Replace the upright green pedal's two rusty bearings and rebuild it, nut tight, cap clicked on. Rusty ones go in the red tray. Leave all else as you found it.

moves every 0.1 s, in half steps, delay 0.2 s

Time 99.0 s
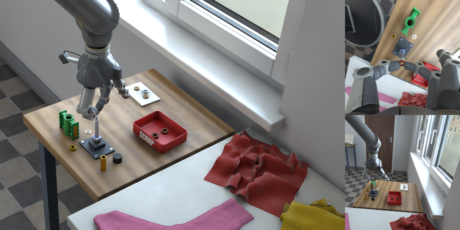C537 R470720540500600500539500592008t500482658i530595676m500513660r470606672e421584486

R500524500
R498530500
R500538500
R500544500
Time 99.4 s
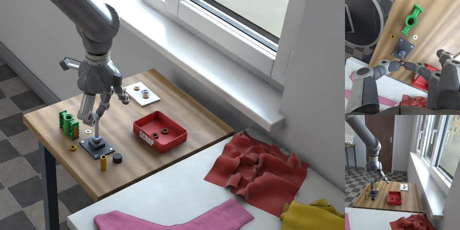C537 R470725540500600500539500592008t500482658i530595676m500513660r470606672e423586488

R500550500
R500550500
R500538500
R500524500
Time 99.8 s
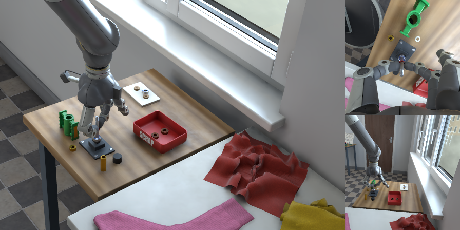C537 R470736540500600500539500592008t500482658i530595676m500513660r470606672e427591494

R500510500
R500504500
hold
hold
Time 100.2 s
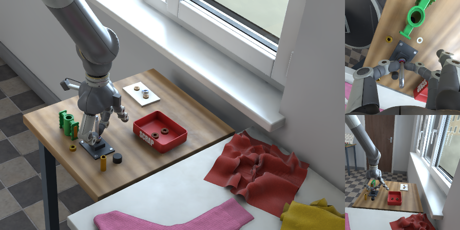C537 R470739540500600500539500592008t500482658i530595676m500513660r470606672e428592496

R500500500500498500500t500502499m500497499r500501499
Rt500500501m500499500r500501500
R500502500500498500500t500498500m500502500
R500498500t500497500m500503500r500501499
R500486500500502500500t500495500m500505500
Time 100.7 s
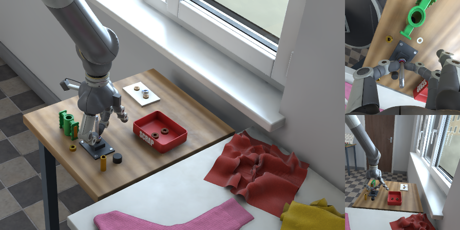C537 R470739540500600500537500593009t500482658i530595676m500514660r470605672e428592495

R500472500t500494500i500508496m500507500r500505497
R500456500i500517491m500506500r500512492
R500442500t500498500i500517491r500512491
R500438500i500516490r500511491
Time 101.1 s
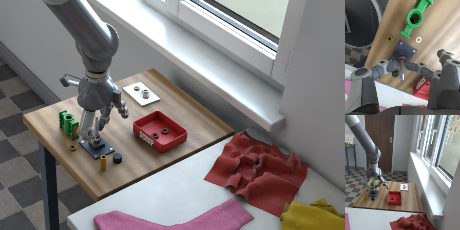C537 R470733540500600500538500592021t500476658i530602673m500520660r470611668e426589492

R502440498500502500500i500514489r500509492
R505452490500512500500i500511491r500509492
R508470479500524500500r500509492
R515498459500544502500i500504497
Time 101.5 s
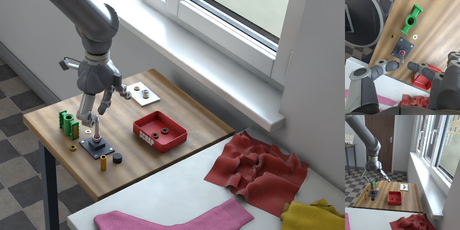C537 R471721539500600501542499591023t500476658i530621660m500522660r470618663e421584485

R525522442500566502500r500505496
R527538434498580500500r500504496
R525544438498582500500r500502498
R518542449500566500500
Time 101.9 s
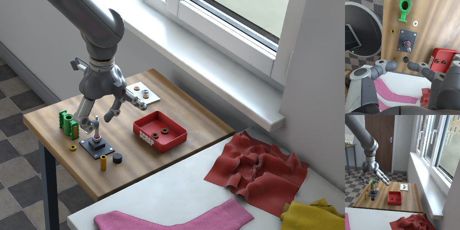C537 R476724527500600500578500562023t500476658i530625657m500522660r470624658e421584484

R515536461500546500500
R510526477500528500500
R505518488500516498500
R500510496500508498500
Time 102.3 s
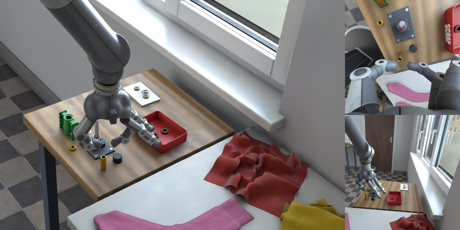C537 R479732519499600500596500528023t500476658i530625657m500522660r470625657e425586487

hold
R500500500
hold
hold
hold
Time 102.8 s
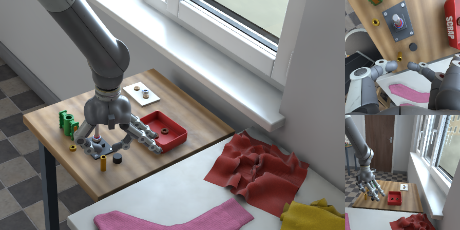C537 R479733518500600500597500525023t500476658i530625657m500522660r470625657e425587487

R494508500
R488520499
R488532499
R496536500
R500530500
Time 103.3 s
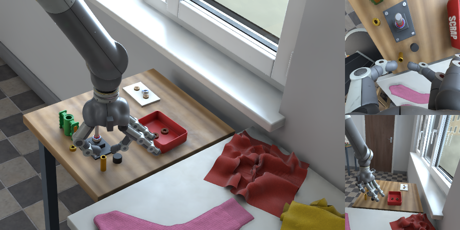C537 R477736518500600500597500525023t500476658i530625657m500522660r470625657e426588489

R500522500
R500510500
hold
R498500500
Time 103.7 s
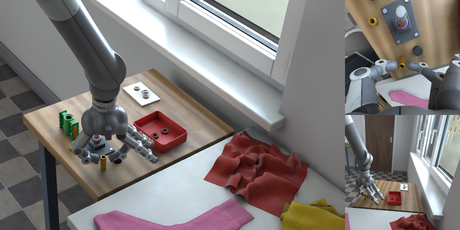C537 R477742518500600500597500525023t500476658i530625657m500522660r470625657e429590492

hold
R500500500
hold
Rt500505500m500495500
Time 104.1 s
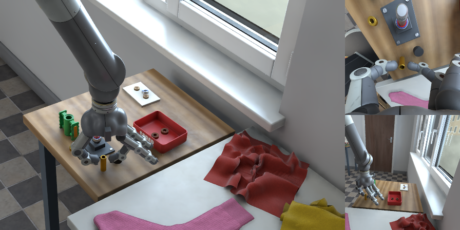C537 R477742518500600500597500525023t500476658i530625657m500522660r470625657e429590492

hold
Rt500505500m500495500
Rt500504500m500495500
Rt500503500m500495500
Rt500499499m500498499
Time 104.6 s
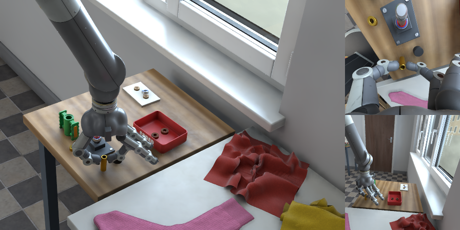C537 R477742518500600500597500525013t500481658i530625657m500517660r470625657e429590492

Rt500501498i500498502m500496497r500496504
Rt500503497i500493506m500493496r500493506
R500492502500498500500t500504497i500491508m500494496r500493506
R500478504t500505498i500491507m500493497r500492506
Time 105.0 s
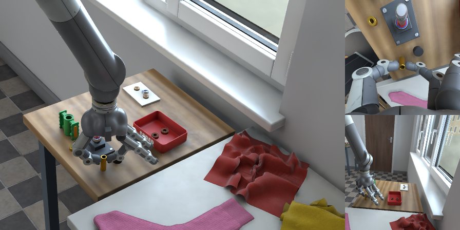C537 R477742518500600500597500525012t500480658i530623659m500515660r470622660e429590492

R495458514500492500500i500492506r500492506
R492438527500482500500i500493505r500492506
R489424537500474500500i500497502r500492505
R486418547498470500500r500492505
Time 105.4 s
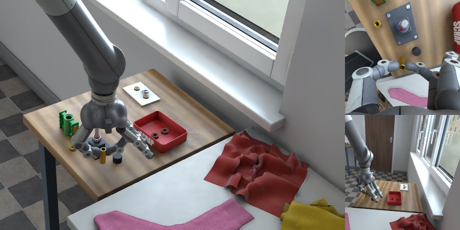C537 R476733521500600501595499532010t500481657i530609670m500515660r470612667e424587488

R484418551498468502500i500501499r500492505
R484420555500466502500r500492504
R486434553500472500500
R486458547500480500500
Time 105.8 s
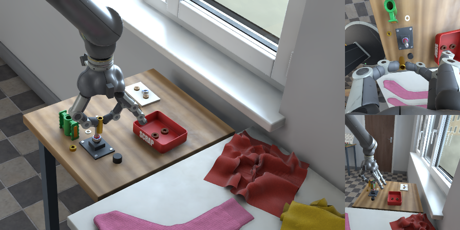C537 R473715532500600500584500554010t500481658i530604673m500515660r470603673e417582482

R489486535500488502500r500495502
R497508516500492502500
R500514504500496500500
hold
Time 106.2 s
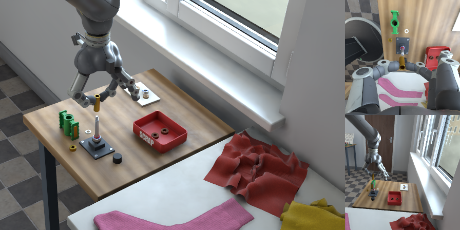C537 R471711539500600500578500563010t500481658i530603673m500515660r470597675e416582483

hold
hold
R502506500
R502514502
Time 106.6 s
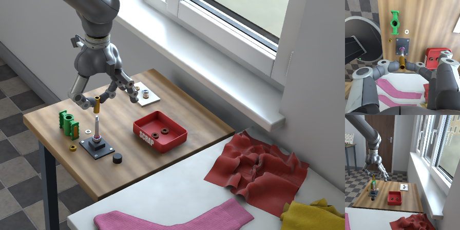C537 R470712539500600500577500563010t500481658i530603673m500515660r470595676e416582483

R500518502
R500520500
R498522500
R498528498
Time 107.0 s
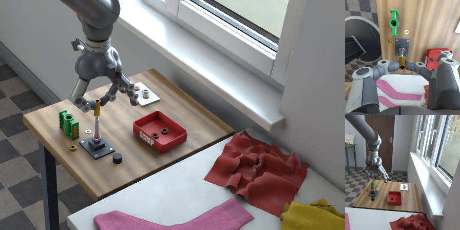C537 R471715540500600500577500563010t500481658i530603673m500515660r470595676e417583485

R498536498
R498542498
R500546500
R500548500
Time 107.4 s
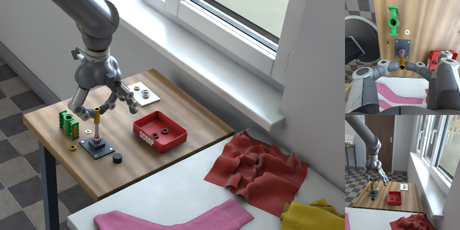C537 R470723539500600500577500563011t500481658i530603673m500515660r470595676e420586489

R500536500
R500522500
R500510500
hold
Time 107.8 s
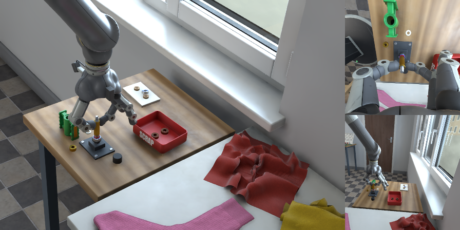C537 R470731540500600500577500563010t500481658i530603673m500515660r470595676e423589493

hold
hold
R500500500500498500500t500503499i500504498m500494498
Rt500501499i500501499m500498499
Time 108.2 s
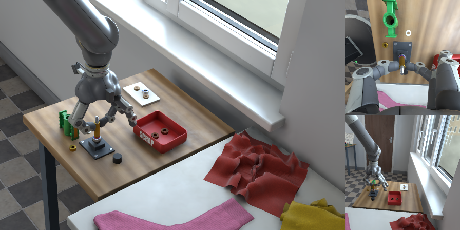C537 R470732540500600500577500563010t500481658i530603673m500515660r470595676e423589494

Rt500499500i500499500m500501500
R500496500t500498500i500499501m500502500
R500484500t500497500m500503500
R500468500500502500500t500495500m500504500
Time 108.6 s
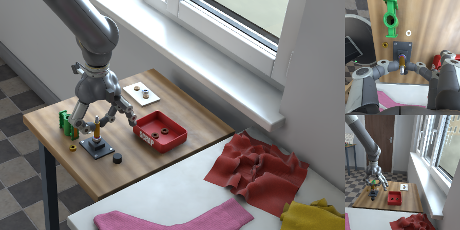C537 R470731540500600500577500564013t500480658i530603673m500516660r470595676e423589493

R498450500t500488501i500510493m500512500r500514493
R496444502t500490500i500511492r500520489
R479464514i500516488m500509500r500520488
R455492531i500512491r500515489
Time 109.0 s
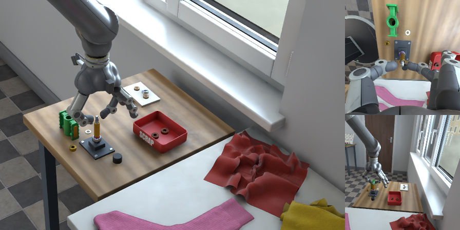C537 R470722540500600501577499563031t500471658i530610669m500526660r470606671e419585488

R436516545i500510492r500511491
R426530550
R436534543i500503497
R453530530r500502498
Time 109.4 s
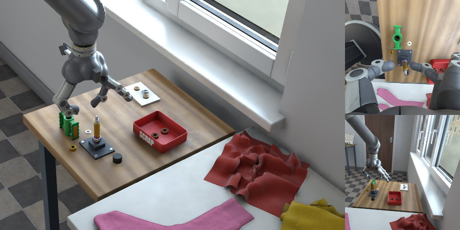C537 R457724548500600500577500563038t500468658i530623659m500530660r470622659e415586492

R473522518
R485518509i500504496r500501499
R494510504
hold
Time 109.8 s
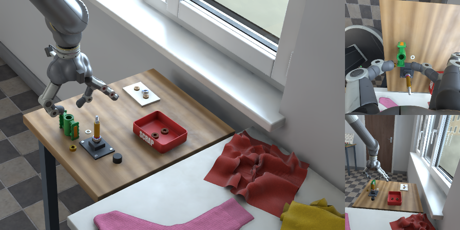C537 R450729553500600500577500563039t500468658i530622660m500530660r470624657e413588496

hold
hold
hold
R498512500
R498524500
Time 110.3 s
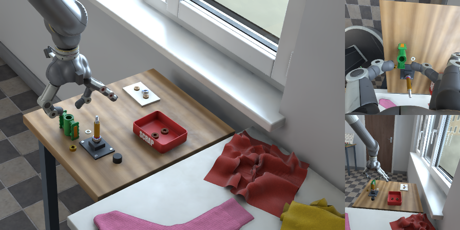C537 R450729553500600500577500563039t500468658i530622660m500530660r470624657e413588496

R498536498e502514524
R500538500
R500532500
R500522500
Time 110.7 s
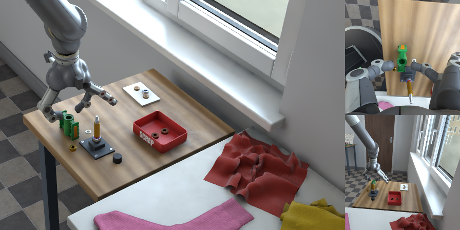C537 R450735553500600500577500563039t500468658i530622660m500530660r470624657e414591501

hold
R500502500
hold
hold
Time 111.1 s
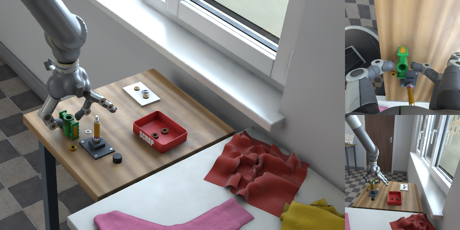C537 R450739553500600500577500563039t500468658i530622660m500530660r470624657e415592503

Rt500509500i500503497m500492500
Rt500512500m500488500
Rt500512500m500488500
Rt500502500m500495500
Rt500498498i500503497m500496497r500499501
Rt500500497i500499501m500491495r500494505
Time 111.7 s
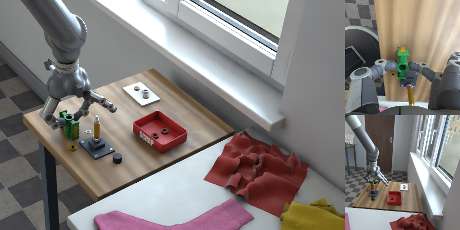C537 R450739553500600500577500563023t500476659i530621660m500523661r470624657e415592503

Rt500504496i500495504m500489493r500493506
Ri500492506m500490495r500492506
R502492500t500508497i500492506m500489496r500492506
R502480498i500492506r500492506
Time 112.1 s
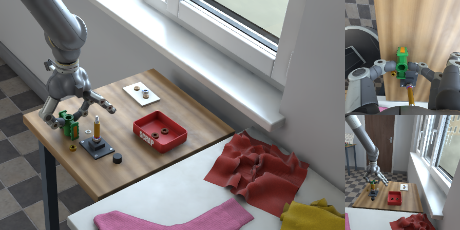C537 R450740553500600500577500563023t500474657i530618663m500520659r470619661e415592503

R508460495i500492505r500492505
R517440487i500494504m500489495r500492505
R525422482i500498501r500492505
R532416478i500496502r500492505
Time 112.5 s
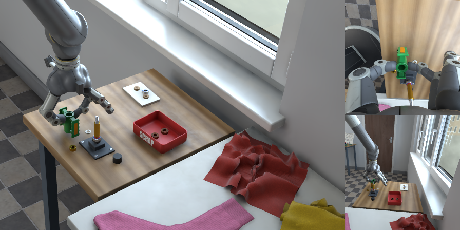C537 R451733552500600500577500563023t500474657i530607670m500520660r470609668e414589497

R536414477i500497502r500492505
R538414477i500496502r500492504
R542418475i500497502
R542428471
